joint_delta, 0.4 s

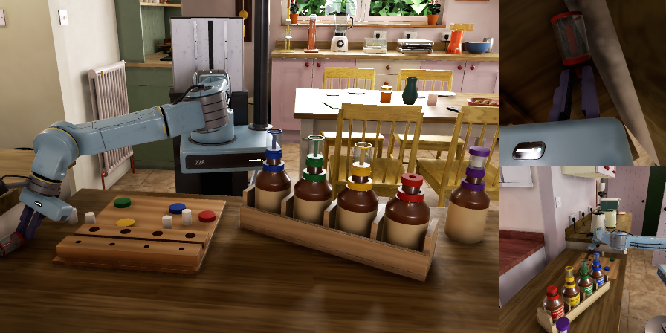R joints -1 87 -81 80 78 62 108, 609 -425 32, 22 -44 -87, -50 -82 29, 13. Torso joints 466. Base. Camera 1453 -63 464, -93 13 -35, 13 99 1

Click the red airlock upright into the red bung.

R501504505502513492497487 B500500500
